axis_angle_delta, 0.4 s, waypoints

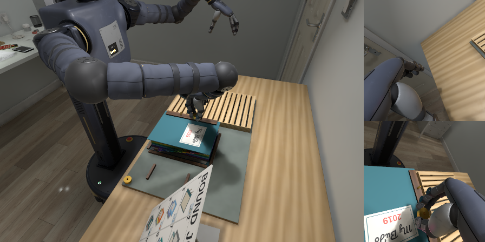R 509 -183 125, 0 0 -100, -71 71 0, 14, tips 15 31 124, 24 58 125, 7 63 125, -10 43 56, -22 42 51. L 514 325 249, 0 0 -100, -100 0 0, 96, tips 15 12 123, 21 -106 124, 4 -106 125, -12 -107 122, -28 -104 102. Base. Camera 634 -723 578, -23 72 -65, 96 29 -2

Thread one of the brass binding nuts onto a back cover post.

right position: 1.1 2.9 -0.2; rotation: 0.00 -0.01 1.00 34.9; gripper: 0.0; thumb: 0.0 1.0 -0.3; index: -0.1 -0.2 0.0; middle: -0.1 -0.9 -0.4; ring: 0.0 0.0 0.0; little: 0.0 0.0 0.0
left position: 0.0 0.0 0.1
